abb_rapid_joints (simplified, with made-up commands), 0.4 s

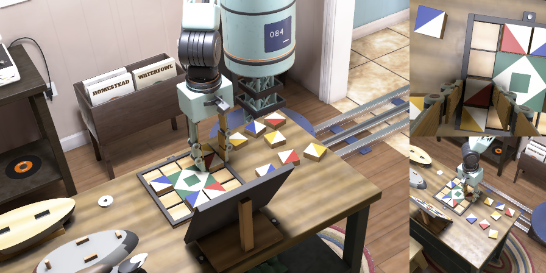R joints 45 51 99 0 30 -44, 601 -565 42, -1 0 -100, -1 -100 0, 60. Torso joints 146. Camera 1565 -1041 944, -71 34 -61, 49 87 -9
MoveAbsJ [44.6,51.2,99.2,-0.3,30.0,-43.9], v10, fine, tool0;
g_MoveTo 59.9;
Set_torso [146.5];

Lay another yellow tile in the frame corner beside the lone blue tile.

MoveAbsJ [44.4,49.7,99.7,-0.3,31.1,-43.7], v50, fine, tool0;
